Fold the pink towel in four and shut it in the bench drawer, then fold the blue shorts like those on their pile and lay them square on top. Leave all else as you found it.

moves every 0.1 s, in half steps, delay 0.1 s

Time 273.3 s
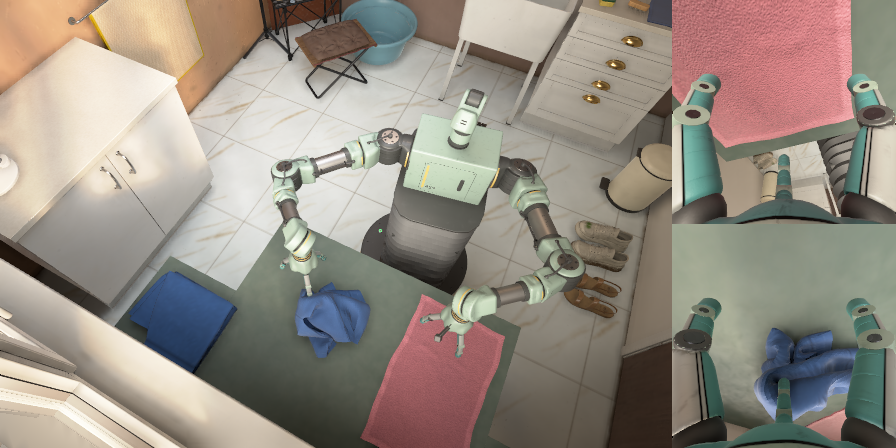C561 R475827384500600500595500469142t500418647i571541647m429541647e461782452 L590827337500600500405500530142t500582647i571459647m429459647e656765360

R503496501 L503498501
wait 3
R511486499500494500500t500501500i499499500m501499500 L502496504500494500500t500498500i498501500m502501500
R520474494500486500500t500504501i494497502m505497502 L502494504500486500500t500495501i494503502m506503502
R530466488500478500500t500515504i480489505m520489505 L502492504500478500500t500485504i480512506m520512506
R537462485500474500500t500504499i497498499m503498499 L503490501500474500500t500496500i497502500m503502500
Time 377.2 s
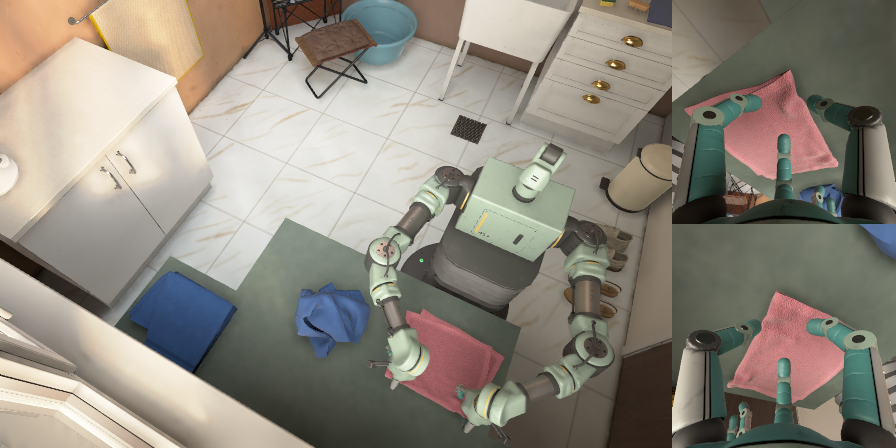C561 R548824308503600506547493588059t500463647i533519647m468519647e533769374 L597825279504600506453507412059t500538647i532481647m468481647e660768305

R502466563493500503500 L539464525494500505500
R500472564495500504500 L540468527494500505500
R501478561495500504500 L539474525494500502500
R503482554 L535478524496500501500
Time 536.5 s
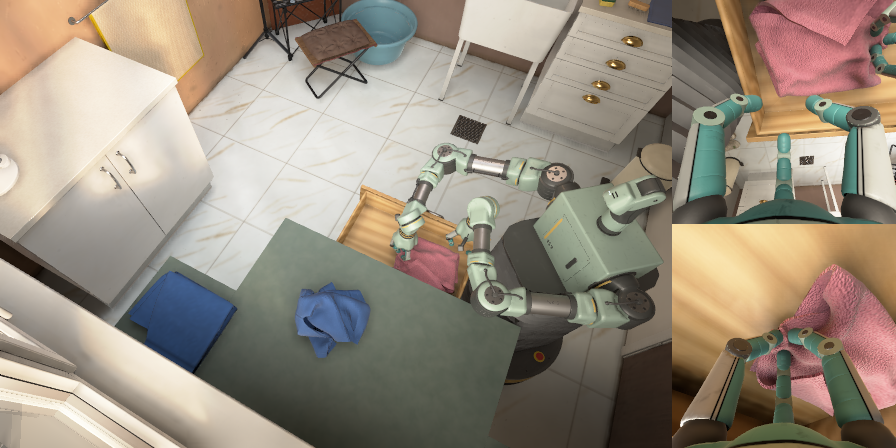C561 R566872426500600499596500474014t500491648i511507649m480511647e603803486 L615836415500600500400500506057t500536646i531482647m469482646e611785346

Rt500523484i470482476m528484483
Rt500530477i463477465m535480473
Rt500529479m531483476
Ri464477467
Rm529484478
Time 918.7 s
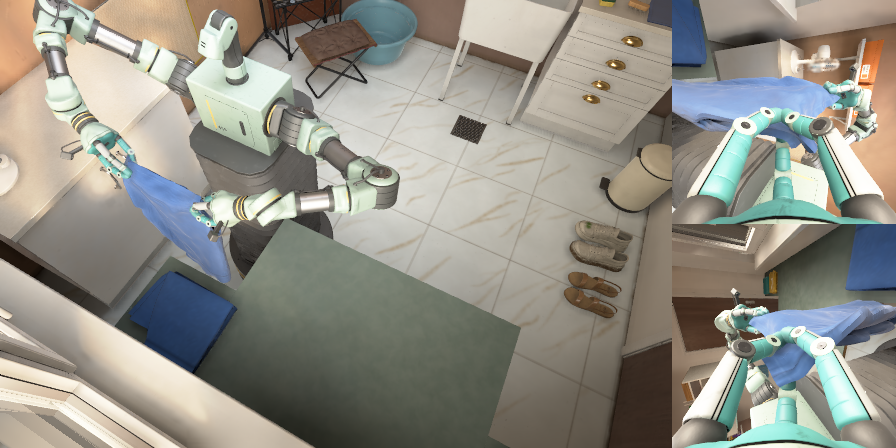C561 R363727415566541437498584554000t500496646i508499647m496510648e308681518 L409735390411541522454415473001t500502647i504494648m488491646e529718397

R509500514 L510500512
R510502515 L511500514
R511502514 L513500515500498500500
R513502515 L513500518
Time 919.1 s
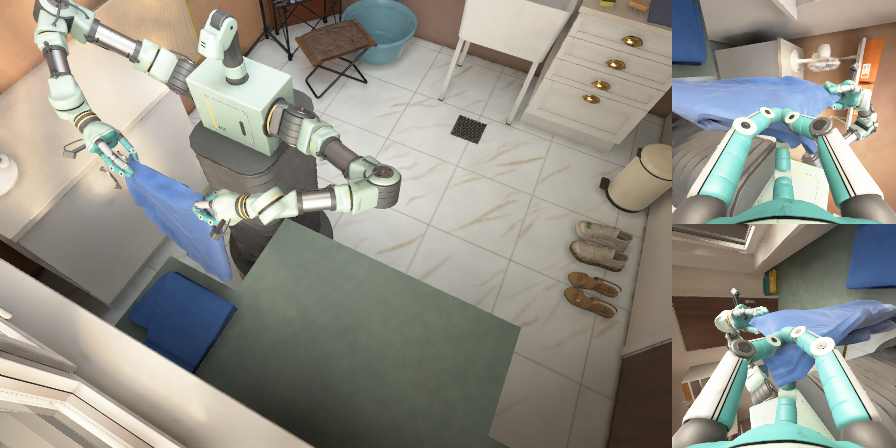C561 R364727417566541437498584553000t500496646i508499647m496510648e308681519 L411735391411541522454415473001t500502647i504494648m488491646e530719398

R513502515500498500500 L513500518
R511500517 L511500517
R510500515 L510500515
R509500514 L509500514
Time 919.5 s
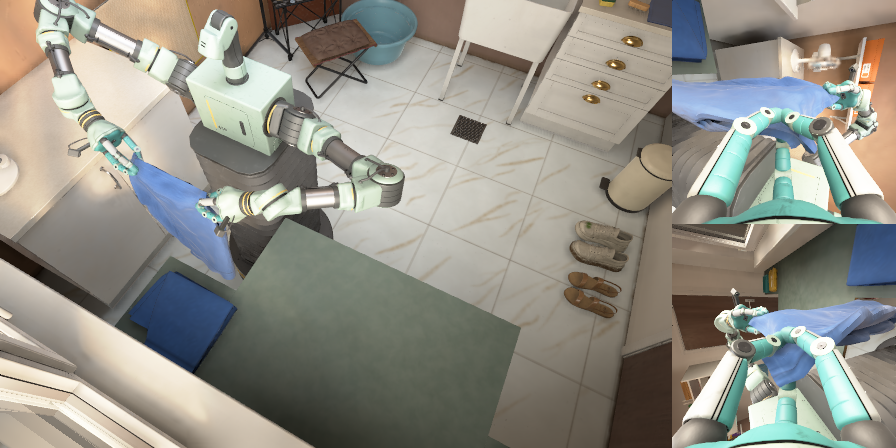C561 R366728419566541437498584553000t500496646i508499647m496510648e308681520 L412736394411541521455415472001t500502647i504494648m488491646e532720400

R507500512 L509500511
hold
R502498506
hold
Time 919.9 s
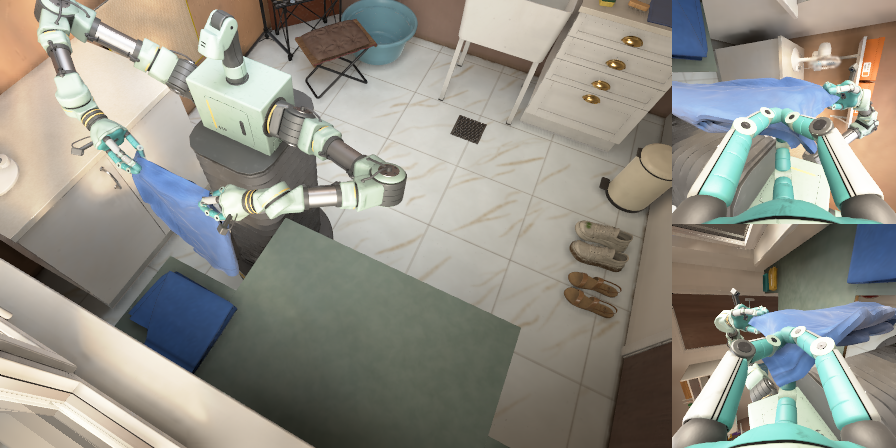C561 R367728420566541437498584554000t500496646i508499647m496510648e308681521 L414736395411541521455415472001t500502647i504494648m488491646e534721401

hold
hold
R501498504 L501498504
R501504504e496512495 L501504504e499504498
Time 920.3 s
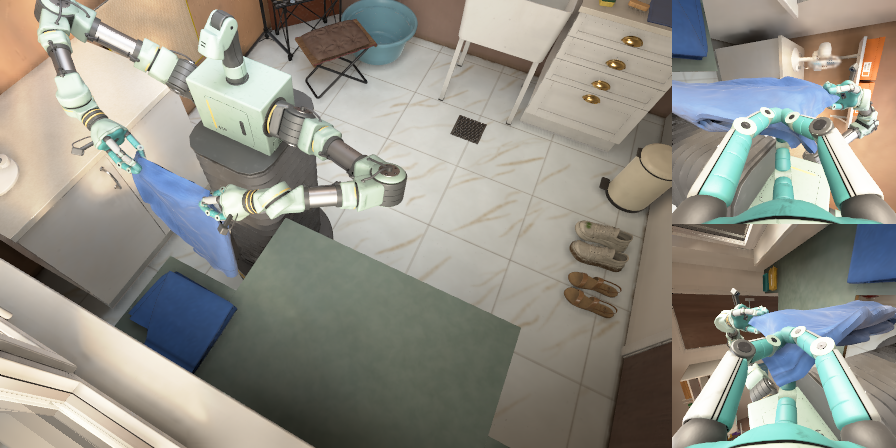C561 R367728420566541438498584554000t500496646i508499647m496510648e308681521 L414736395411541521455415472001t500502647i504494648m488491646e534721401

R501516504e496524495 L501516504e499516498
R500532503e496540495 L500530503e497532500
R500546503e499552496 L500544503e497548497
R500558503e498560494 L500556503e497558497
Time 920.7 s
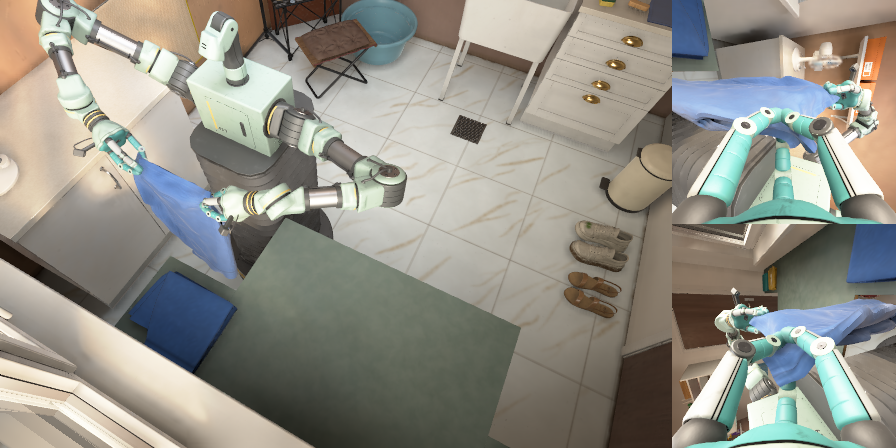C561 R367732421566541438498584554000t500496646i508499647m496510648e307686521 L414740395411541521455415472001t500502647i504494648m488491646e534725401

R500566503e495564494 L500566503e499562498
R500564503e496562493 L501562504e499560498
R500558503e498560494 L501558504e499558498
R501554504e499558496 L501552504e499556498
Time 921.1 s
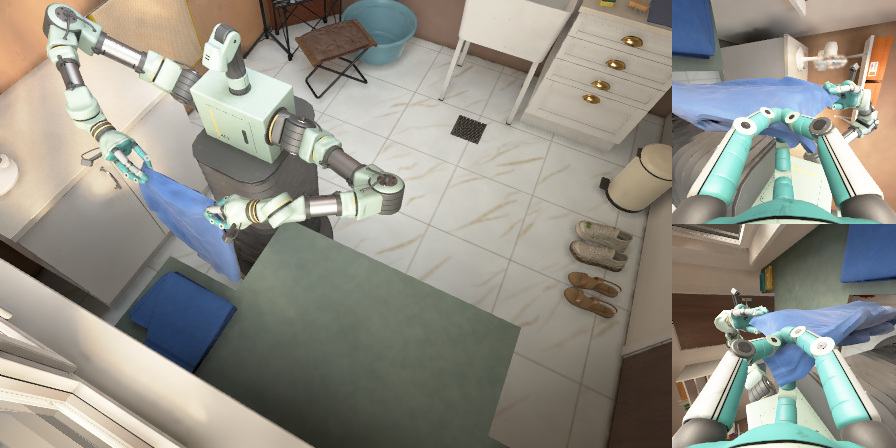C561 R367741420566541437498584554000t500496646i508499647m496510648e306694521 L414749395411541521455415472001t500502647i504494648m488491646e534732401

R501552504e499556496 L500552503e497556497
R501550504e500554497 L501550502e497554497
R500550503e499554496 L501552502e497554497
R500548503e500552497 L501548502e499552498
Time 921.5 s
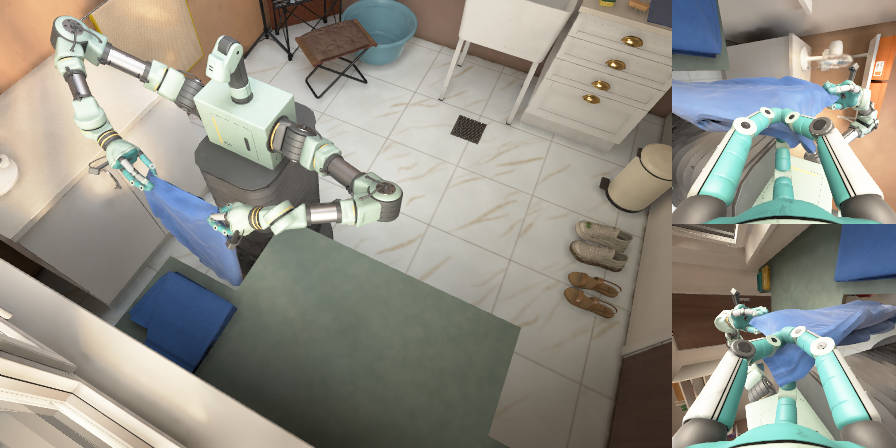C561 R367751421566541438498584554000t500496646i508499647m496510648e306705521 L414759395411541521455415472001t500502647i504494648m488491646e534744401

R500550503e499554496 L500550503e499552498
R500548503e502552496 L500546503e497550500
R500552503e500554497 L500550503e499552498
R500552503e500556497 L500552503e499554498
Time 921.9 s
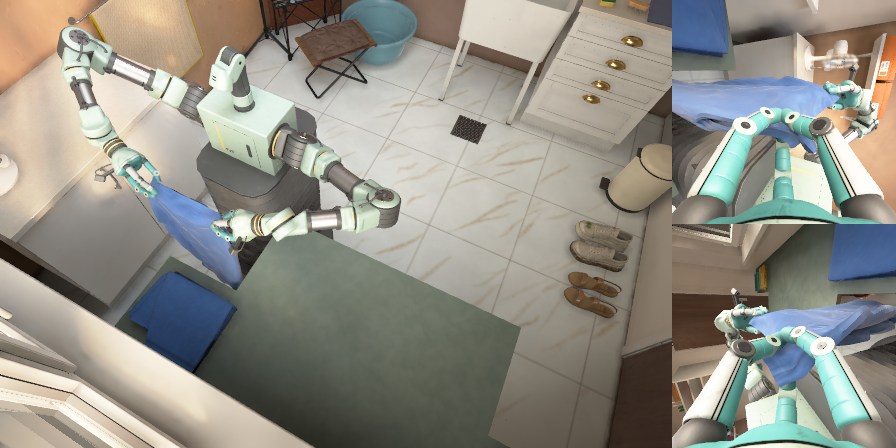C561 R367760421566541438498584554000t500496646i508499647m496510648e306714521 L414768395411541521455415472001t500502647i504494648m488491646e534752401

R500552503e500556497 L501554504e499556498
R500552503e500556497 L501552504e499556498
R500552503e500556497 L500552503e499556498
R501548504e503554497 L501548502e499554498
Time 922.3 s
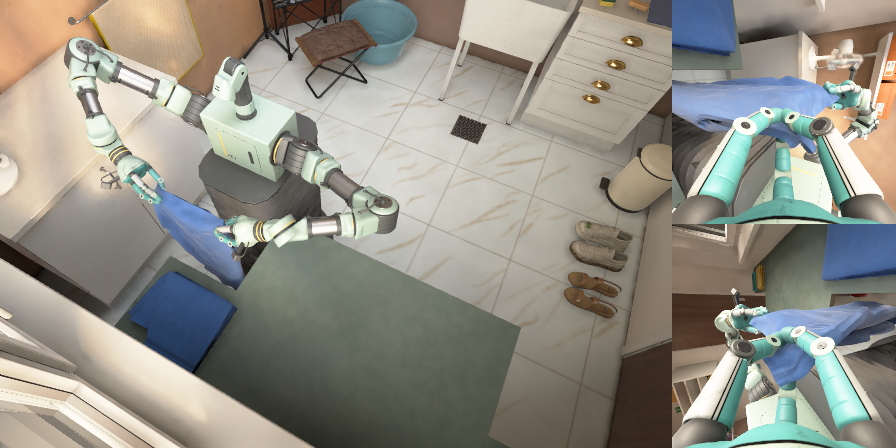C561 R367769421566541438498584554000t500496646i508499647m496510648e306723521 L414777396411541521455415472001t500502647i504494648m488491646e534761401

R501540504e506548501 L501538502e496550498
R500526503e504534499 L500524503
Re503518497
L500502503
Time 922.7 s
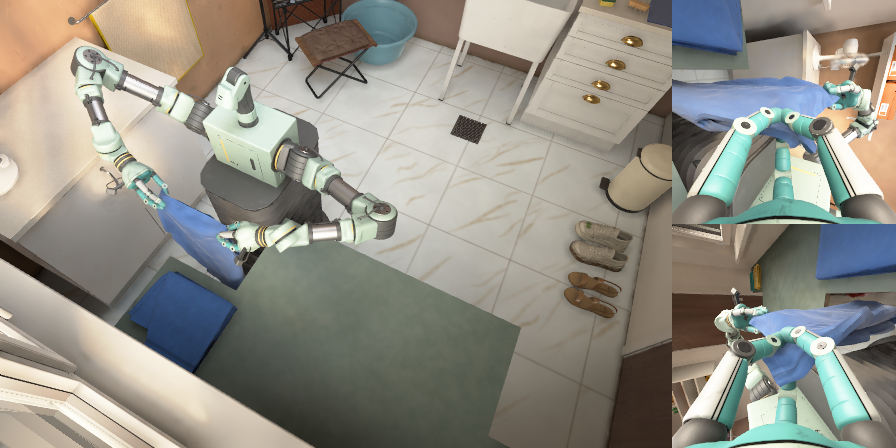C561 R367775421566541438498584554000t500496646i508499647m496510648e307729521 L414783395411541521454415472001t500502647i504494648m488491646e534768401

hold
hold
hold
hold
hold
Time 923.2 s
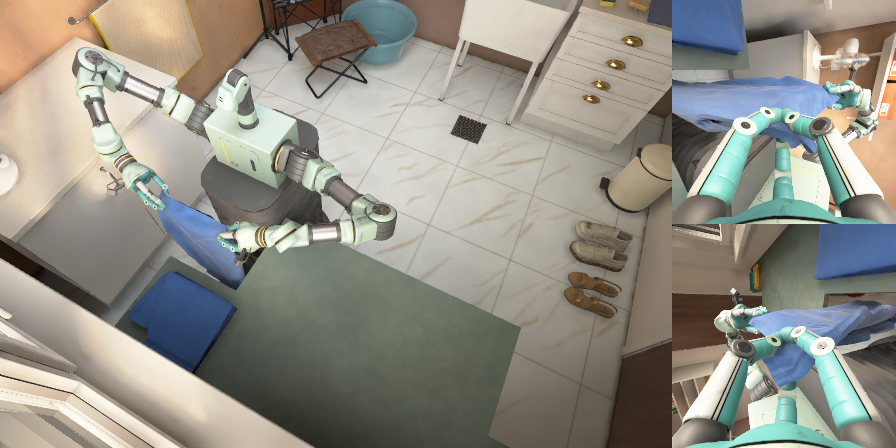C561 R367775421566541438498584554000t500496646i508499647m496510648e307729521 L414783395411541521455415472001t500502647i504494648m488491646e534768401

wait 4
R500504497 L500504497
R501510492 L501512492
R501518486 L500518484
R500522482 L500522482
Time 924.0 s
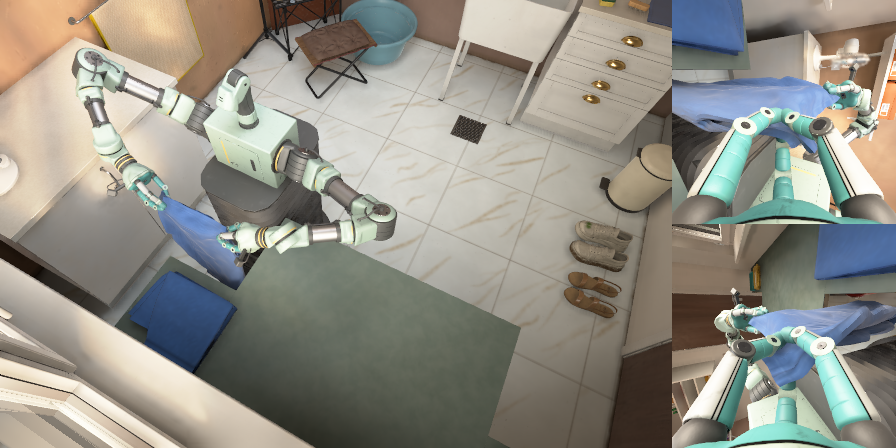C561 R367777420566541438498584554000t500496646i508499647m496510648e307730519 L414785395411541521454415472001t500502647i504494648m488491646e533769401

R499522480499500498500 L501522479
R499522477 L499524477
R498524476 L498522476
R497524474 L497524474
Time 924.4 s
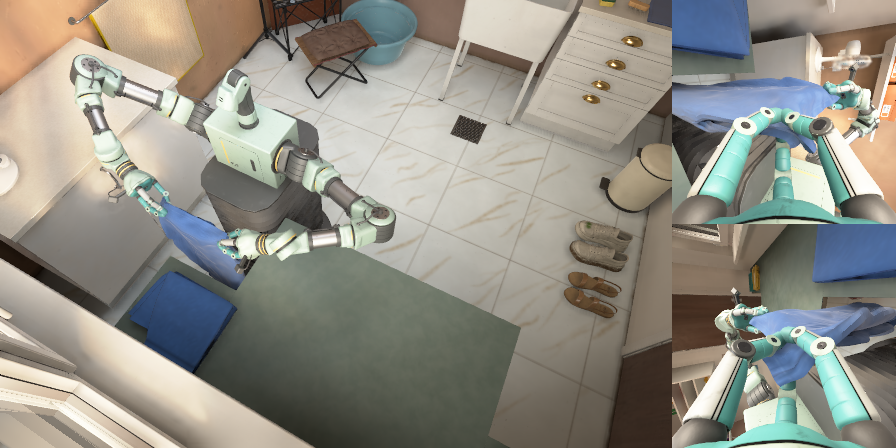C561 R367781416567541437498585553000t500496646i508499647m496510648e305733514 L414789391411541521455415472001t500502647i504494648m488491646e533770399

R494524471 L497522471
R494522468 L496522470
R493518467 L496518467500498500500
R495518465 L493516467
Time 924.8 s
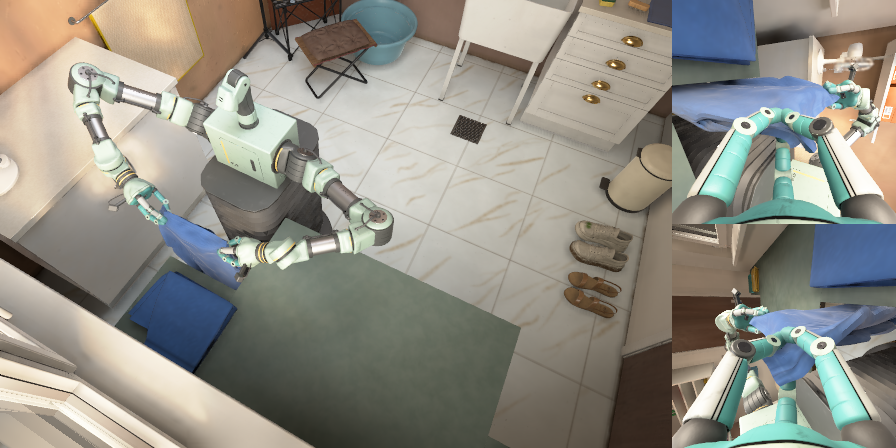C561 R367785411567541438498585553000t500496646i508499647m496510648e303736508 L413793386411541521455415472001t500502647i504494648m488491646e531772398

R491514464502502499500 L493514464502498499500
R491512461503504497500 L491510464503498497500
R488508458505504496500 L491508461507496496500
R486506455506504495500 L490506459507494496500
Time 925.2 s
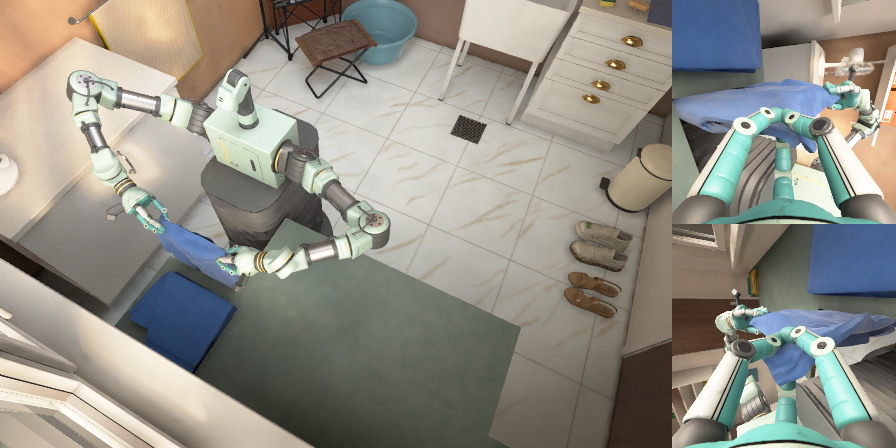C561 R365787405566541437499584554000t500496646i508499647m496510648e303737504 L412795380411541521454416471001t500502647i504494648m488491646e529772396

R484506453508504494500 L488506458509494495500
R483506452508506494500 L487506459509496495500
R482508453509506495500 L484504459509496495500e467490478
R480508454507506496500 L484504459509496495500e464490478
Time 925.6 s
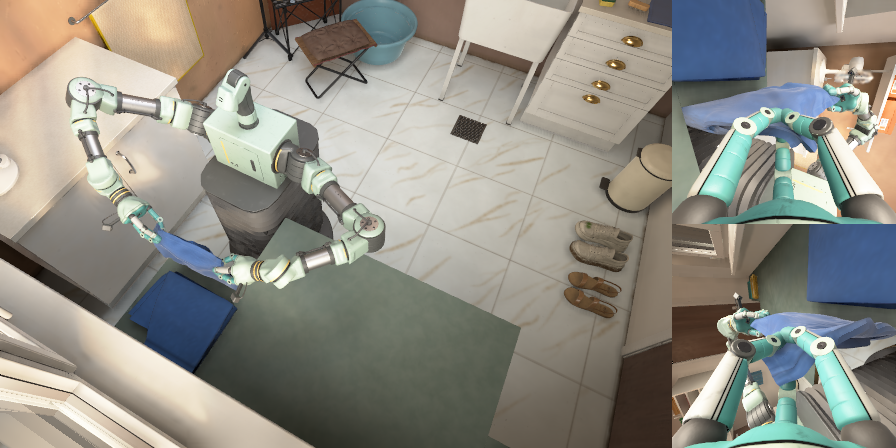C561 R363789397566541438503582557000t500496646i508499647m496510648e305737497 L410797373412542521453418466001t500502647i504494648m488491646e525772393

R479508455507504496500 L481506458507494496500e464492478
R479510455508504494500 L481508461509494498500i465524463e464498478
R477510457508506494500 L479510463509494498500
R477514457508506494500 L479510463510496497500
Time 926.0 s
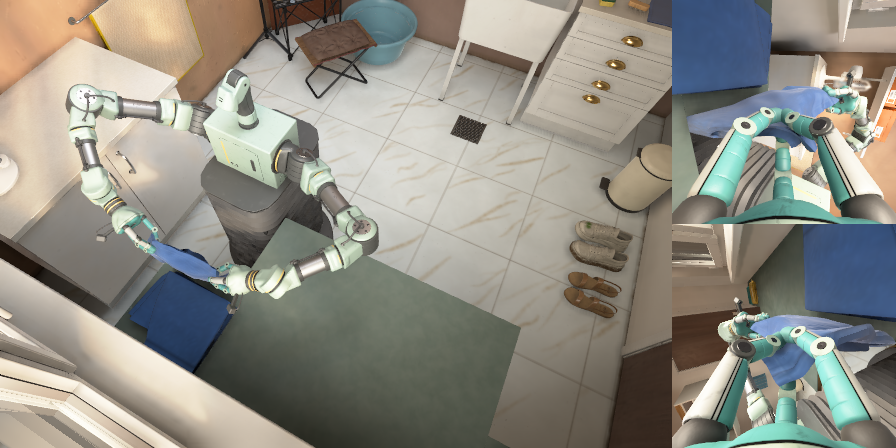C561 R359791388566543438507579561000t500496646i508498647m496510648e307738488 L407799366412543521453422460001t500502647i504494648m488491646e519771389

R478514458506506495500 L479512463509496495500
R477516459509506495500e507522455 L481512464509496495500
R478516461509504495500e508524457 L481514464507494496500
R478516461509504495500e508524457 L482514466507494496500
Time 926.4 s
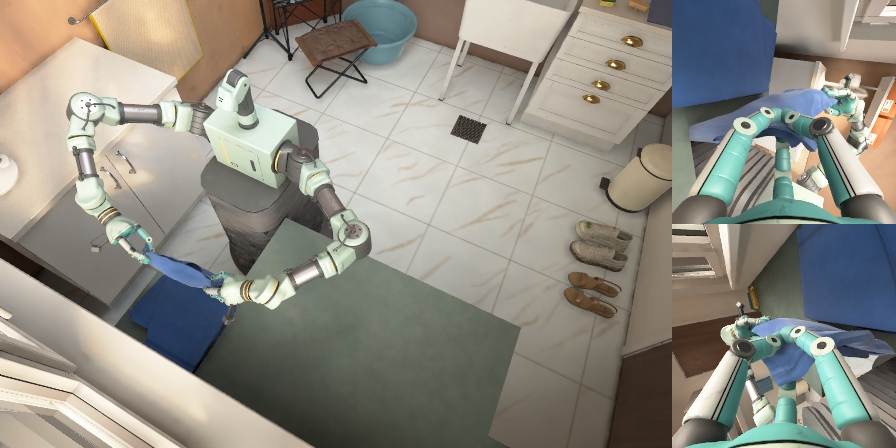C561 R356793382565543438511576564000t500496646i509498647m496510648e308740484 L404801360412544521452425455001t500502647i504494648m488491646e514771387

R478518464506506495500e511522457 L482516468509494495500
R480518467508506494500e511522457 L483514470509494495500
R482520468509506495500e511522460 L484516472511494494500
R483520470511506494500e512522459 L484516474511494494500
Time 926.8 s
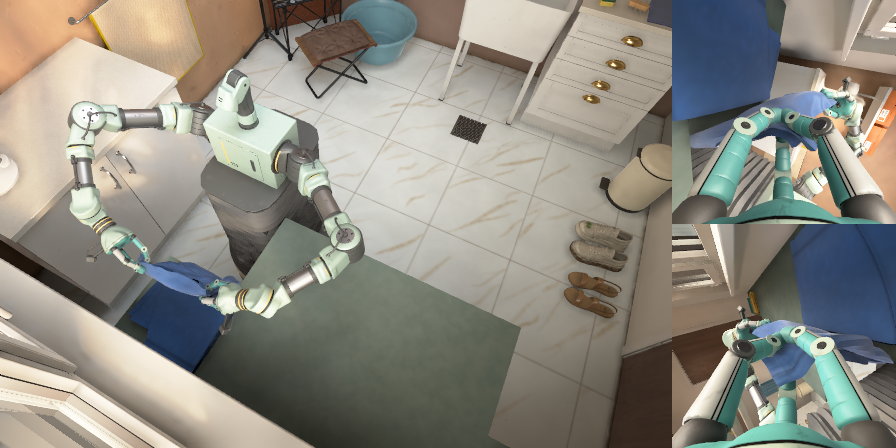C561 R353797376565544438515572567000t500496646i509498647m496510648e310743478 L401804354413545521451428450001t500502647i504494648m488491646e509772384

R483520470509506495500 L485516476511494494500
R483522473509508495500 L486516477509494495500
R485522476509506495500 L488518479509494495500
R485520479509506495500 L489518481509494495500
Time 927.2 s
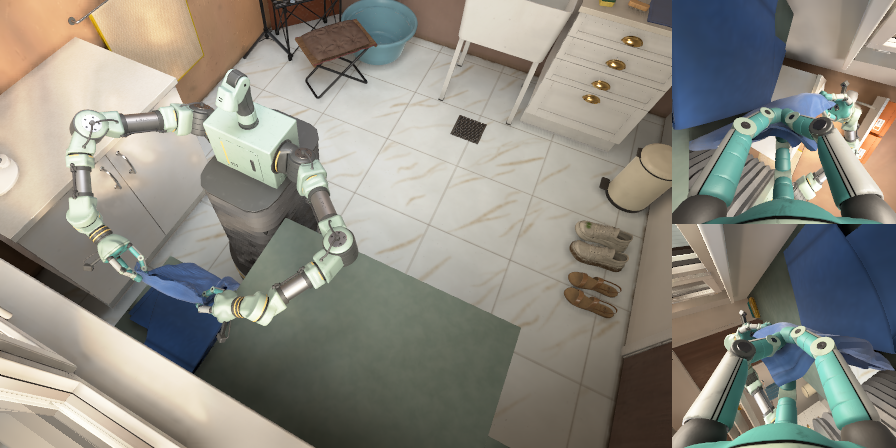C561 R350800370565546439519568571000t500496646i509498647m496510648e312746472 L399807350414546521451433445001t500502647i504494648m488491646e504772382

R488520479509506495500 L487516482507494496500
R487518482 L489516483507494496500
R489518483505504496500 L490514485507496496500
R491516486505504496500 L493512488505496496500
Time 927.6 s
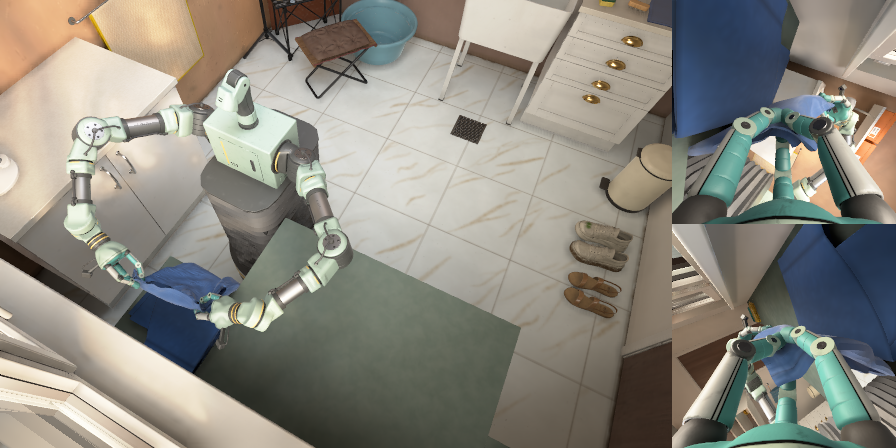C561 R348804366564547439523564573000t500496646i509498647m496510648e313748468 L397810346414547520451437440001t500502647i504494648m488491646e501773381

L495506494503498497500
L497502497
hold
R500498503
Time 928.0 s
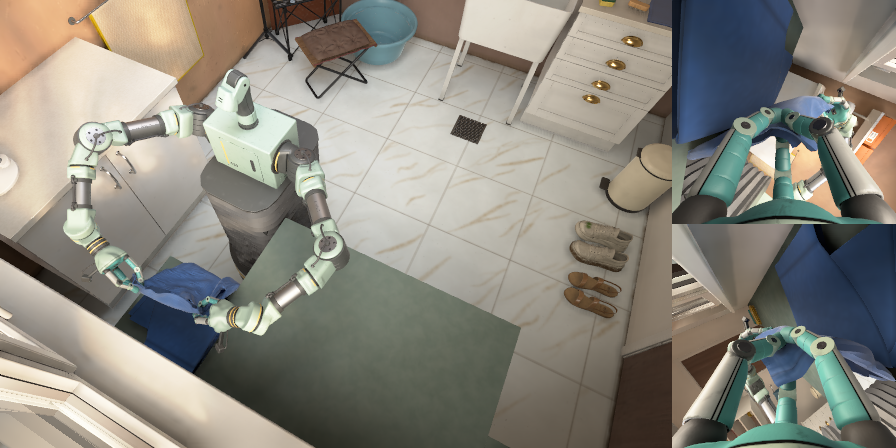C561 R347807364564547439525562574000t500496646i509498647m496510648e314750466 L396812344415548520451439438001t500502647i504494648m488491646e498774380

L500496503
hold
hold
hold
hold
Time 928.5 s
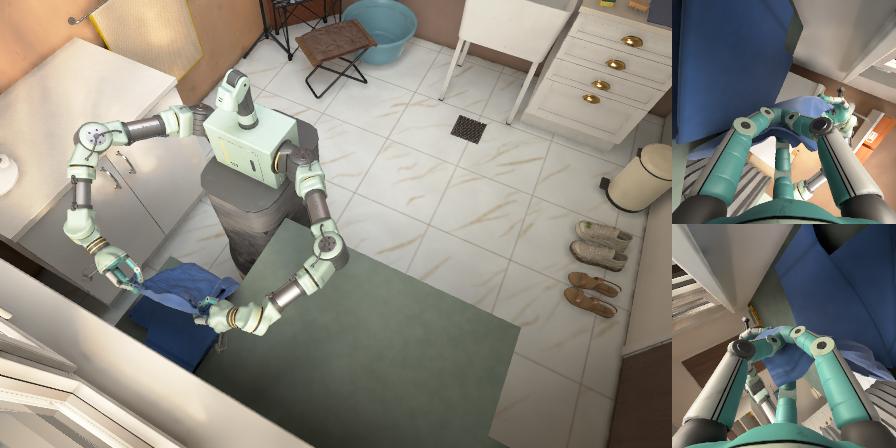C561 R347807364563547439525562574000t500496646i509498647m496510648e314751466 L396812344415548520451439438001t500502647i504494648m488491646e498774380

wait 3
R496502498502500499500 L499500498502498499500
R495506494503502497500 L496506495503496497500
R491514489507504496500 L495510491506496498500
R491516486507504496500 L493514488507496496500
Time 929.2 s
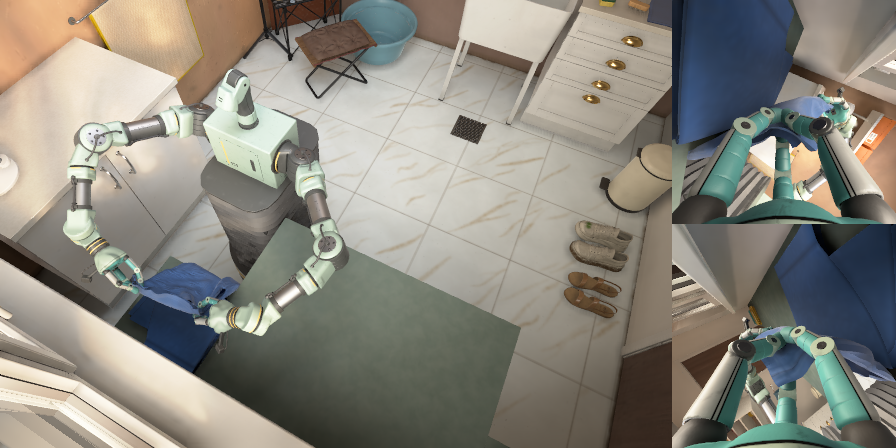C561 R346807364564548439526561575000t500496646i509498647m496510648e314751465 L396813344415548520451440437001t500502647i504494648m488491646e498774380

R490520485509506495500 L493516485509496495500
R489522483508506494500 L493518485509494495500
R489526483508506494500 L493520485510494497500
R487528482508506494500 L492522484510492497500
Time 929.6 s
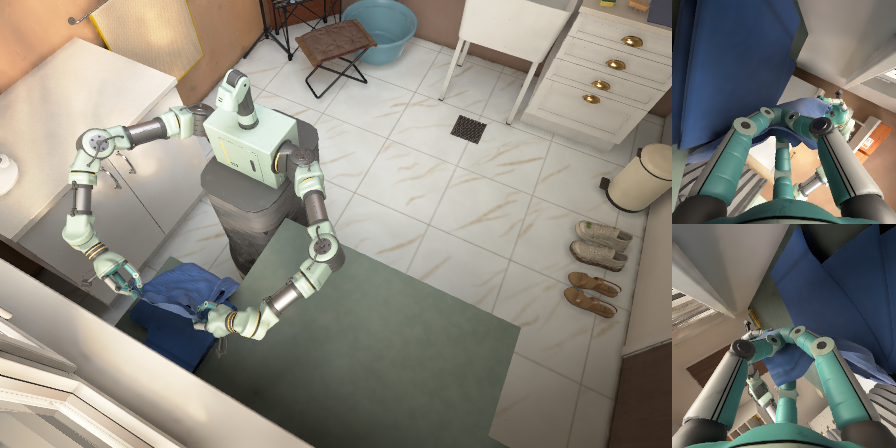C561 R344811361563549440530556577000t500496646i509498647m497510648e316755461 L394816341415549520451444433001t500502647i504494648m488491646e494776378

R490530482511506494500 L493524482512492495500
R487530482511508494500 L492526484511492494500
R489532483511508494500 L493526485511492494500
R489532483511508494500 L493526485511492494500
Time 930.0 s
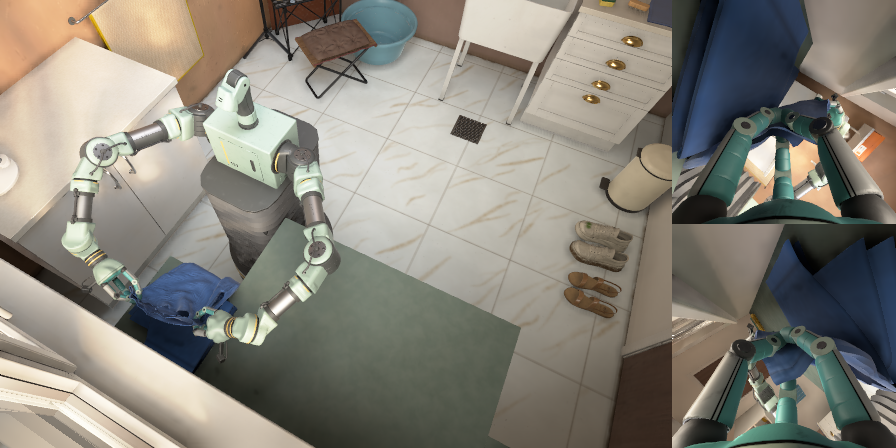C561 R343816358563550440534551579000t500496646i509498647m497511648e317759458 L393820338416550520453449428001t500502647i504494648m488490646e491778378

R489534483511508494500 L493526485512492495500
R490534485511508494500 L493526485512492495500
R490536485512508493500 L494526487512492495500
R491534489511508494500 L495526488511492494500
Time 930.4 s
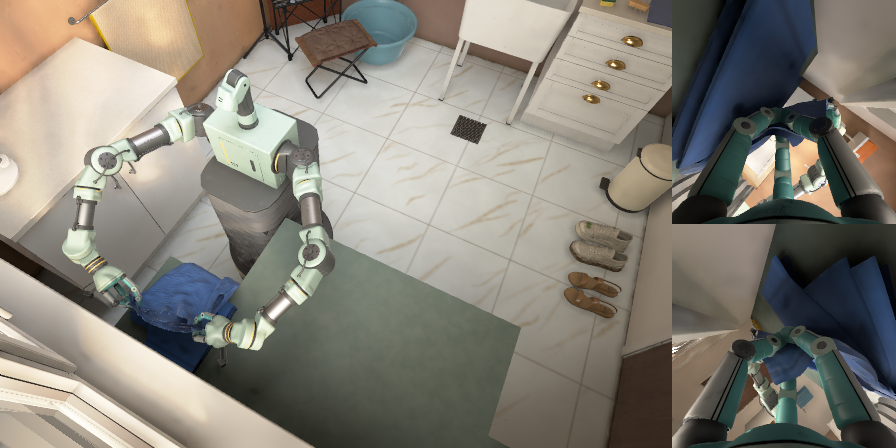C561 R341822354562551441539545580000t500496646i509498647m497511648e319764454 L392825336416551520454456423001t500502647i504494648m488490646e487780377

R492534491509508492500 L496524493511492494500
R493532495508508494500 L496524493510492497500
R495530497508508494500 L499522496509494498500
R495528497506506495500 L499520496509494498500
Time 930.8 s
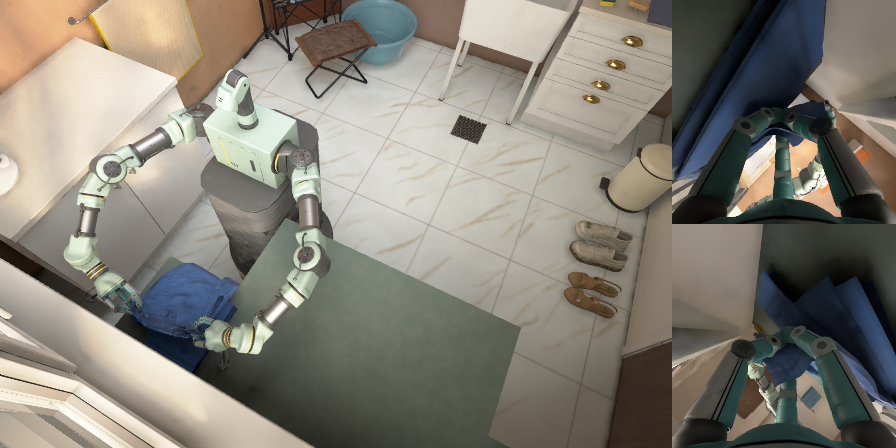C561 R340828352562552441544539581000t500496646i509498647m497511648e321770451 L391830334417552520456462419001t500502647i504494648m488490646e484782376

R496526498505506496500 L499516498506494498500
R497522500505504496500 L499514498506494498500
hold
R500506503
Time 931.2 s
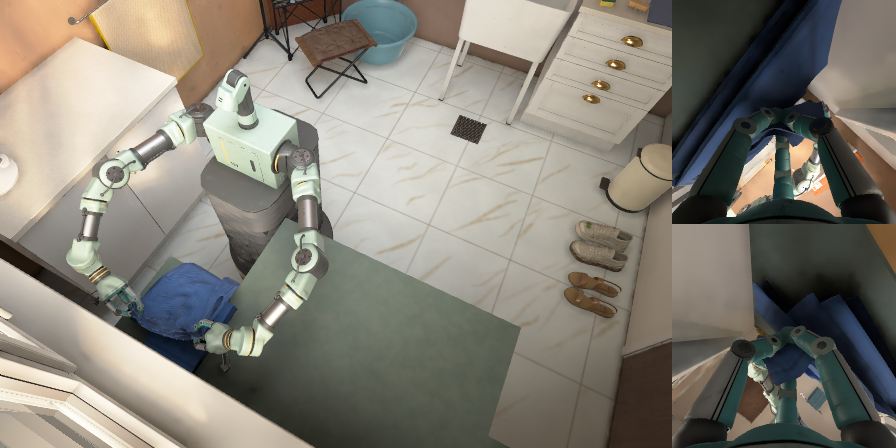C561 R339832351561552441548535581000t500496646i509498647m497511648e321774449 L391833333417552520458466416001t500502647i504494648m488490646e482784376

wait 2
L501498502
hold
Rt500526481i465484469m530474468
R500494503t500513490i478492484m518481483
Rt500497498i497502496m499492496
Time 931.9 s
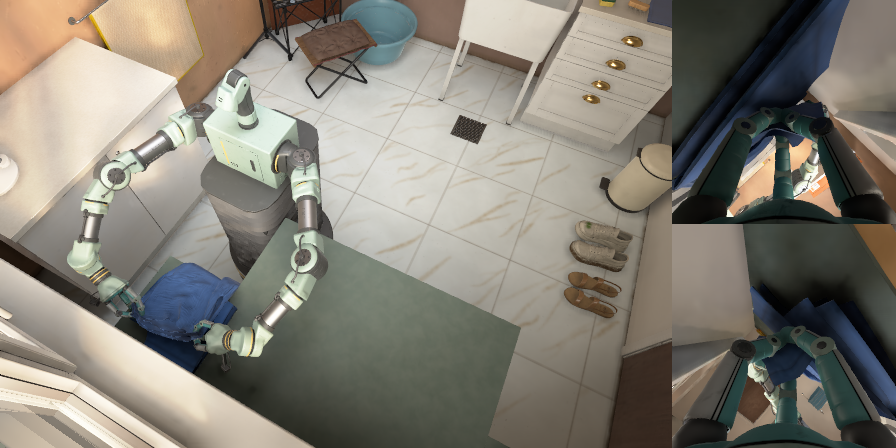C561 R339834351562552441548534581000t500496646i509498647m497511648e322775449 L391834333417552520459467415001t500502647i504494648m488490646e482785376

R498492504t500491500i504507499m491496499
R498492504t500492501i502510500m491496499
Rt500489501i505512501m489498499
R501492504t500491500i507511500m490500499
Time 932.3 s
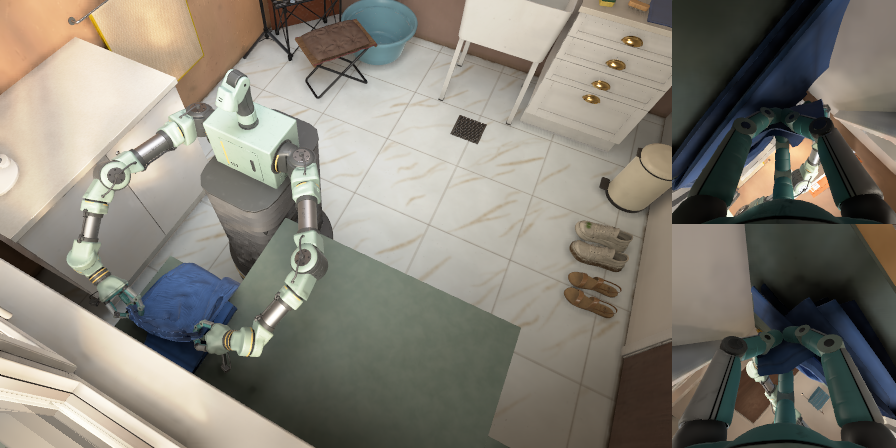C561 R339833351561553441548534581009t500488646i511503646m489508647e322774449 L391834333417552520459467415001t500502647i504494648m488490646e482785376

R503492503t500494500i506504500m494502500
R504492505t500495500i507504501m496504501
R501494504t500497500i507502501
R499494506t500497500i508503501m498503500
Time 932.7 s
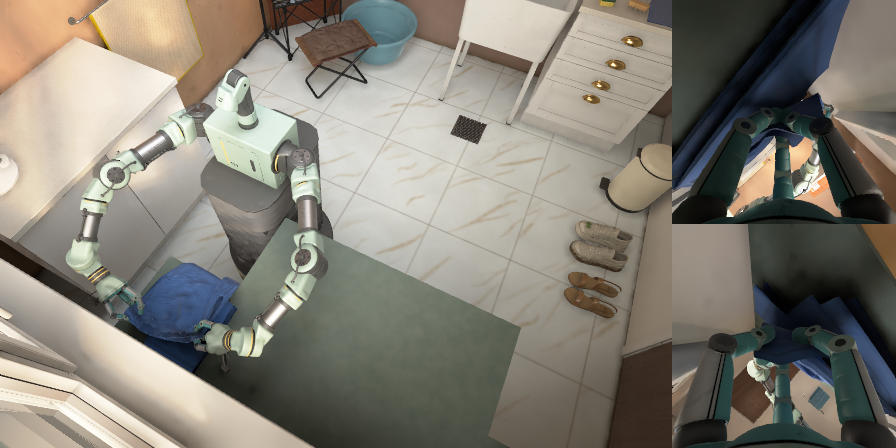C561 R339832351561553441548534581025t500479647i516510646m481509646e322774449 L391834333417552520459467415001t500502647i504494648m488490646e482785376

R497496505t500498500i507503501m498502500
R491496508t500498500i507503501m498502500
R482498510i507503501
R473500515t500498500i507503501m499501500
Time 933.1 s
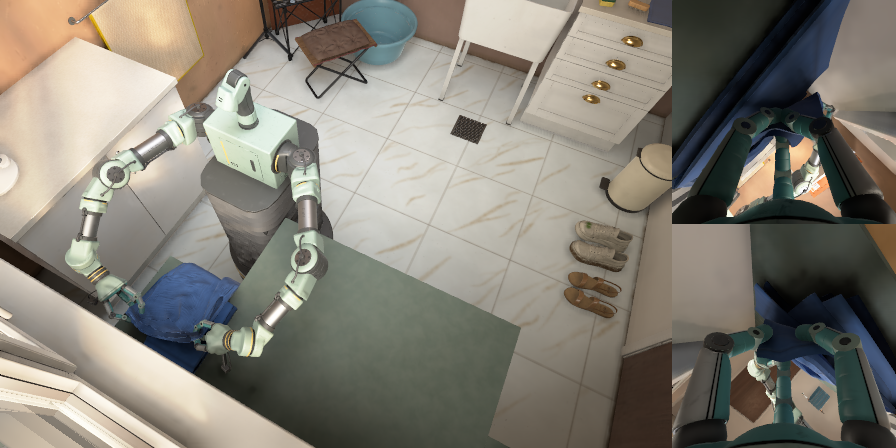C561 R339831351562553441548534581032t500476647i521512646m479512647e322773449 L391834333417552519459467415001t500502647i504494648m488490646e482785376

R465500521t500499500e479526512
R462500526t500499500i507503501m499501500
R456500529t500499500m499501500
R454500533
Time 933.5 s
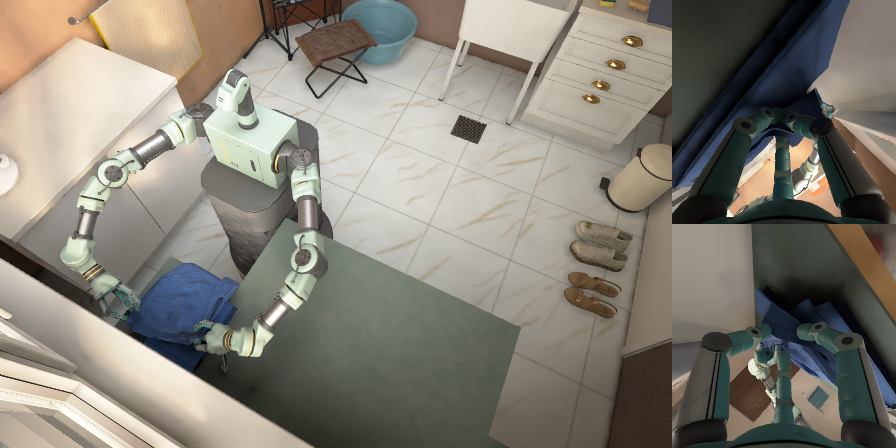C561 R333831354561553441548534581036t500474646i523513646m478513647e318775452 L391834333417552519459467415001t500502647i504494648m488490646e482785376

R456498534499500498500
R461494535
R464490535i498499500
R473490530i495498500
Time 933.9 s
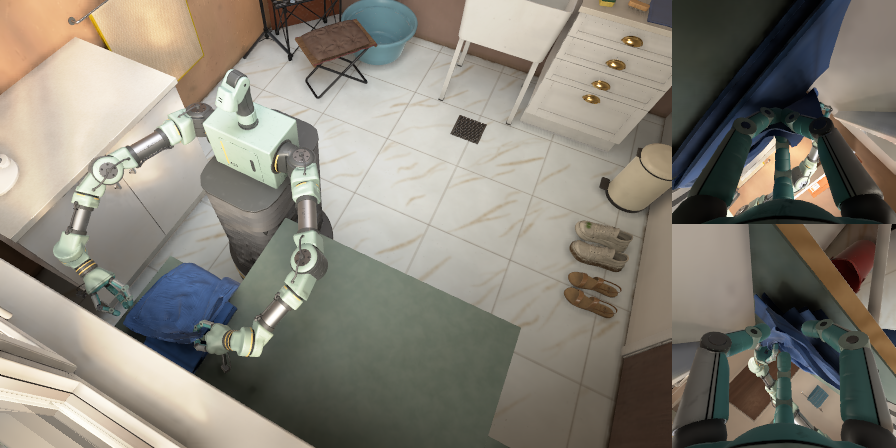C561 R326831358562552441549534581041t500474647i528516647m477513647e314775455 L391834333417553520459467415001t500502647i504494648m488490646e482785376

R484492521
hold
R499496506
hold
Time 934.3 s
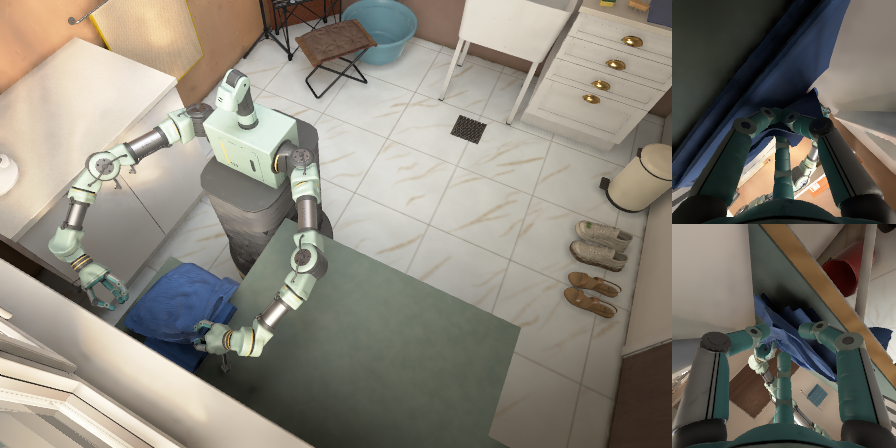C561 R323831361562552441549534581038t500473647i524514647m477513647e312774458 L391834333417553519459467415001t500502647i504494648m488490646e482785376

hold
R497488528491492508500t500499500m499500500
R495478551480486514500t500498500i501501500m498501500
R493470570473478520500
R494470578469476523500t500498500i502501500m498501500
